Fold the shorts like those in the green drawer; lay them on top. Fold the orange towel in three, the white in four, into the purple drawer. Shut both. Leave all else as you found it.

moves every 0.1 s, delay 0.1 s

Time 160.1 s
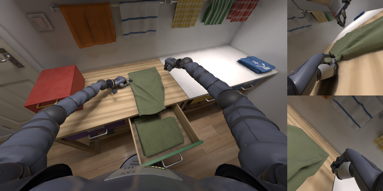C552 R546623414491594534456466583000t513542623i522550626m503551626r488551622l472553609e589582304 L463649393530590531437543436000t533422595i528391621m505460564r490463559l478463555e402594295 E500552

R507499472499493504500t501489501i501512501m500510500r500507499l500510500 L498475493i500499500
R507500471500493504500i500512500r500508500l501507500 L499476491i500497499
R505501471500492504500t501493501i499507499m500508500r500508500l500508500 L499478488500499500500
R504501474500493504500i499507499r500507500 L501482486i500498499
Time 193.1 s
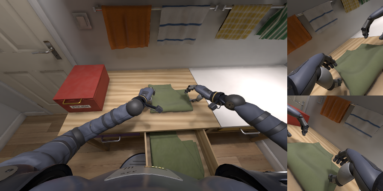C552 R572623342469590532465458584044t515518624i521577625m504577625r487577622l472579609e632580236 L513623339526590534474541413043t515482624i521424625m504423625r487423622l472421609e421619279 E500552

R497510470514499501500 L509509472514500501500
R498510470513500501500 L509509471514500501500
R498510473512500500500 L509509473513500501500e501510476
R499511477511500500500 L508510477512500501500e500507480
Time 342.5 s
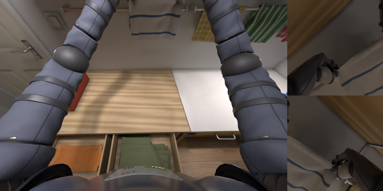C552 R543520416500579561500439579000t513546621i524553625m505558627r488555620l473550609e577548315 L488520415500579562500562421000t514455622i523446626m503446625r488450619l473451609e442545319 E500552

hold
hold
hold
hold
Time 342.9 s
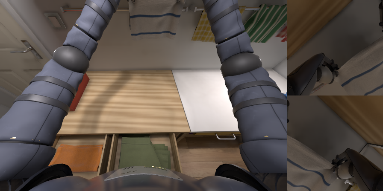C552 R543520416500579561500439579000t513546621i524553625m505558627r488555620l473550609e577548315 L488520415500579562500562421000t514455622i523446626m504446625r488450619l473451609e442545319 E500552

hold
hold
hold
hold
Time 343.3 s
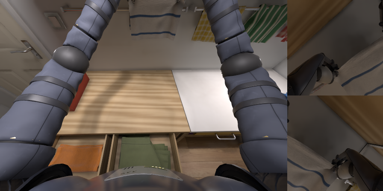C552 R543520416500579561500439579000t513546621i524553625m505558627r488555620l473550609e577548315 L488520415500579562500562421000t514455622i523446626m504446625r488450619l473451609e442545319 E500552

hold
hold
hold
hold
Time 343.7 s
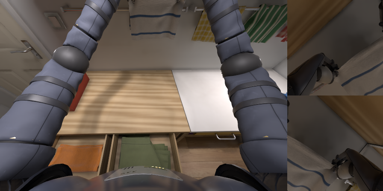C552 R543520416500579561500439579000t513546621i524553625m505558627r488555620l473550609e577548315 L488520415500579562500562421000t514455622i523446626m504446625r488450619l473451609e442545319 E500552

hold
hold
hold
hold
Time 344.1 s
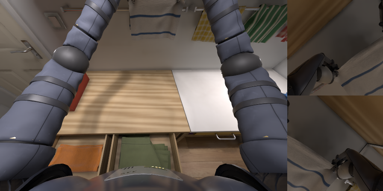C552 R543520416500579561500439579000t513546621i524553625m505558627r488555620l473550609e577548315 L488520415500579562500562421000t514455622i523446626m504446625r488450619l473451609e442545319 E500552

hold
hold
hold
hold
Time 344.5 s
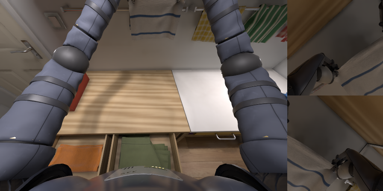C552 R543520416500579561500439579000t513546621i524553625m505558627r488555620l473550609e577548315 L488520415500579562500562421000t514455622i523446626m504446625r488450619l473451609e442545319 E500552

R500498488 L499499489
R500497476 L499498477
R501497469 L499497469
R501498468e518506495 L499496467
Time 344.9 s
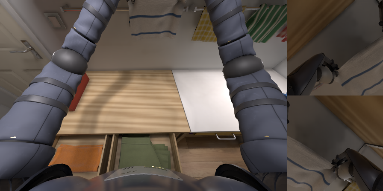C552 R542519409500579562500438579000t513546621i524553625m505558627r488555620l473550609e579550314 L488520409500579562500562421000t514455622i523446626m504446625r488450619l473451609e439547319 E500552

R500498467 L500498468
R500499468 L499499468
R500500468 L499500468
R500502469499500500500 L499501469499500500500
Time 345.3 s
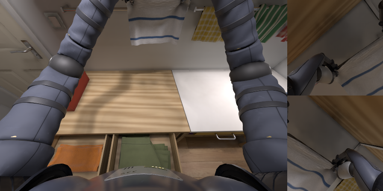C552 R542519396500579562500438579000t513546621i524553625m505558627r488555620l473550609e586553312 L487519395500578562500562422000t514455622i523446626m504446625r488450619l473451609e434551319 E500552

R500504469498500500500e506504497 L499504470498500500500e490503499
R500507471e512505494 L499507471e484499499
R499510472498500500500e512505494 L498509472497500500500e483498498
R498512473497500500500e505503497 L497511473497500500500e488500498
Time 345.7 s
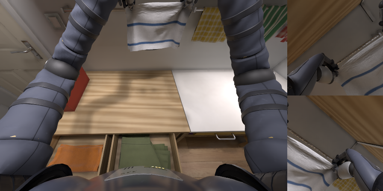C552 R542521383500579561500439579000t513546621i524553625m505558627r488555620l473550609e591556310 L487522383500579561500561421000t514455622i523446626m504446625r488450619l473451609e429552318 E500552

R498512475496500500500 L498511475497500500500
R499514478 L498513478496500500500
R499515483497500500500 L498515484496500500500
R499517489496500500500 L498517489496500500500
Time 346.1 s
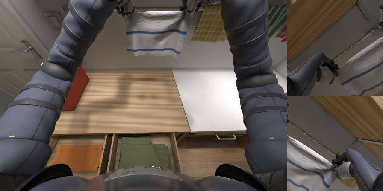C552 R541526374500581558500442581000t513546621i524553625m505558627r488555620l473550609e594559308 L486526374500582558500558418000t514455622i523446626m504446625r488450619l473451609e425554318 E500552

R498518493495500500500 L497518493496500500500
R497519496495500500500 L497518496496500500500
R497519497496500500500 L497519497496500500500
R498517497496499500500 L497518497496500501500
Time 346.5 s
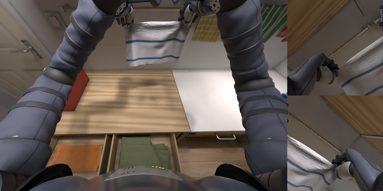C552 R540534370500585552500448585000t513546621i524553625m505558627r488555620l473550609e595562307 L485535370501585553500553415000t514455622i523446626m504446625r488450619l473451609e424559317 E500552

R500511497 L499511497
L500503499499500500500
hold
hold
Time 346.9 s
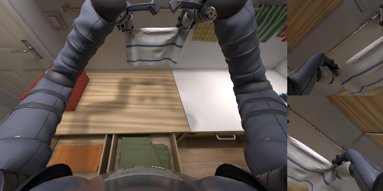C552 R539538369499587550499450587000t513546621i524553625m505558627r488555620l473550609e595565306 L485539369500586550500550414000t514455622i523446626m504446626r488450619l473451609e423562316 E500552

R500500500
hold
hold
hold
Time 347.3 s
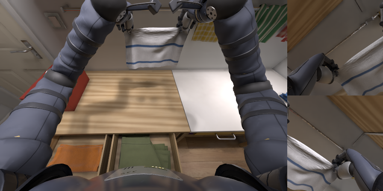C552 R539538369499587550500450587000t513546621i524553625m505558627r488555620l473550609e595565306 L485539369500587550500550413000t514455622i523446626m504446626r488450619l473451609e423561316 E500552

hold
hold
hold
hold
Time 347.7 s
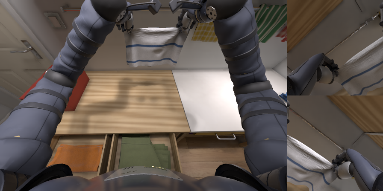C552 R539538369499587550500450587000t513546621i524553625m505558627r488555620l473550609e595565306 L485539369500587550500550413000t514455622i523446626m504446626r488450619l473451609e423561316 E500552

hold
hold
hold
hold
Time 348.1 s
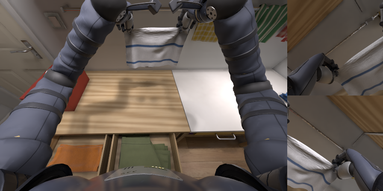C552 R539538369499587550500450587000t513546621i524553625m505558627r488555620l473550609e595565306 L485539369500587550500550413000t514455622i523446626m504446626r488450619l473451609e423561317 E500552

hold
hold
hold
hold
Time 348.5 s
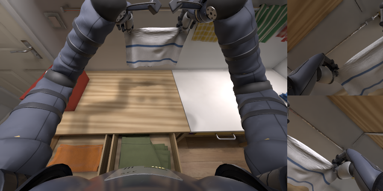C552 R539538369499587550500450587000t513546621i524553625m505558627r488555620l473550609e595565306 L485539369500587550500550413000t514455622i523446626m504446626r488450619l473451609e423561316 E500552

hold
hold
hold
hold
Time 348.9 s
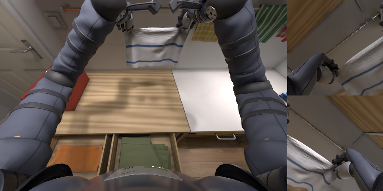C552 R539538369499587550500450587000t513546621i524553625m505558627r488555620l473550609e595565306 L485539369500587550500550413000t514455622i523446626m504446626r488450619l473451609e423561316 E500552

hold
hold
hold
hold
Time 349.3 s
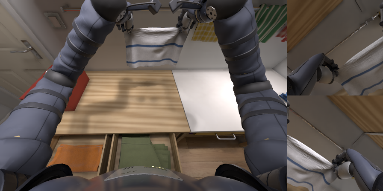C552 R539538369499587550500450587000t513546621i524553625m505558627r488555620l473550609e595565306 L485539369500587550500550413000t514455622i523446626m504446626r488450619l473451609e423561316 E500552

hold
hold
hold
hold
hold
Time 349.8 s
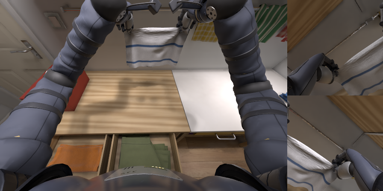C552 R539538369499587550500450587000t513546621i524553625m505558627r488555620l473550609e595565306 L485539369500587550500550413000t514455622i523446626m504446626r488450619l473451609e423561316 E500552

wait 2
B499500495
B497500486
L500500499 B494500473
R503499499500501500500 B491500461
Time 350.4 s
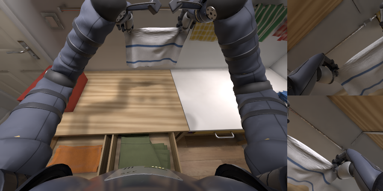C552 R539538369499587550499450587000t513546621i524553625m505558627r488555620l473550609e596565306 L485539369500587550500550413000t514455622i523446626m504446626r488450619l473451609e423561316 E500552

R503499498 L503499498 B488500451
R502499498 B486501442
R501499498 B485501435
B483501429
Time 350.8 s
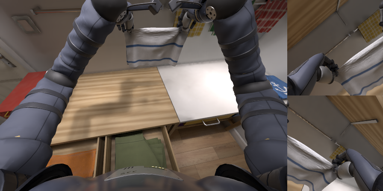C552 R540538369500587550500450587000t514546621i524553625m505558627r488555620l473550609e593565309 L485539369500587550500550413000t514455622i523447626m504446626r488450619l473451609e421561315 E500552

R501500499 B482501425
R501499499 L500499499 B481501420
B481502419
B481502419
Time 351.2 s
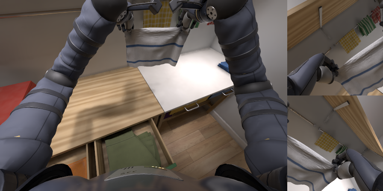C552 R540538369500587550500450587000t514546621i524554625m505558627r488555620l473550609e593565310 L485539369500587550500550413000t514455622i523447626m504446626r488450619l473451609e420561315 E500552

B482502422
B483501426
Li496520491 B484501432
R499500500 B485501438
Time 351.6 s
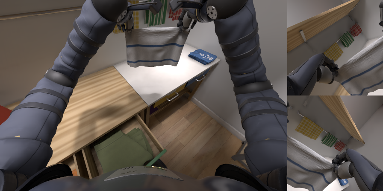C552 R540538369500587550500450587000t514546621i524554625m505558627r488555620l473550609e593565309 L485539369500587550500550413000t514455622i523447625m504446626r488450619l473451609e421561316 E500552

B487501446
L498500500i496520490m501512494 B489501456
B492501467
R498500501 B495500478
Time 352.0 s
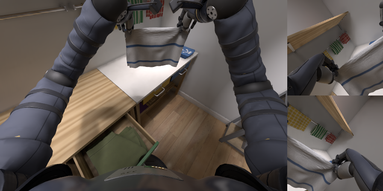C552 R540538369500587550500450587000t514546621i524554625m505558627r488555620l473550609e594565308 L485538369500587550500550413000t513455622i523448626m504446626r488450619l473451609e422561316 E500552

R497500501 Lt506472484 B498500490
L496501501
hold
hold
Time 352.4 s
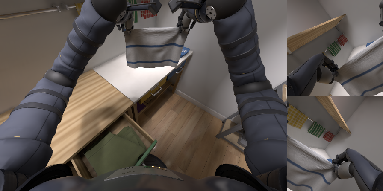C552 R539538369500587550500450587000t514546621i524554625m505558627r488555620l473550609e595565306 L485539369500587550500550413000t513455622i523448626m503446626r488450619l473451609e423561317 E500552

hold
hold
hold
L499500500
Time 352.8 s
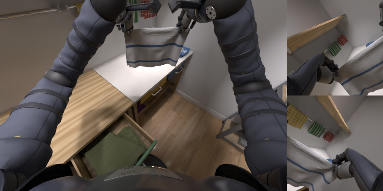C552 R539538369500587550500450587000t514546621i524554625m505558627r488555620l473550609e595565306 L485539369500587550500550413000t513455622i523448626m503446626r488450619l473451609e423562317 E500552

R500500500
hold
hold
hold
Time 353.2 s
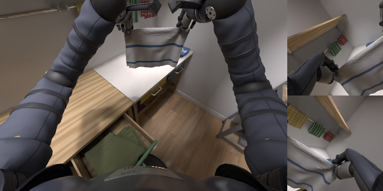C552 R539538369500587550500450587000t514546621i524554625m505558627r488555620l473550609e595565306 L485539369500587550500550413000t513455622i523448626m503446626r488450619l473451609e423562316 E500552

L500500500
hold
hold
hold
